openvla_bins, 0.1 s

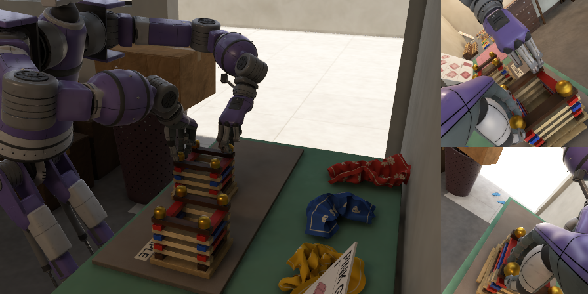R -107 21 1204, -1 92 39, 44 -34 83, 18, tips 15 31 124, 24 64 125, 7 64 125, -10 42 57. L 24 -2 1259, 0 92 39, 44 -35 83, 17, tips 16 -31 124, 24 -63 125, 7 -63 125, -10 -41 58. Base. Camera 634, 1 -92 -39

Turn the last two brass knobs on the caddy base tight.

128 128 128 128 156 140 7 128 129 128 128 128 128 128 128 128 128 129 127 128 128 128 128 157 141 7 128 128 128 128 128 128 128 128 128 128 127 127 128 128 128
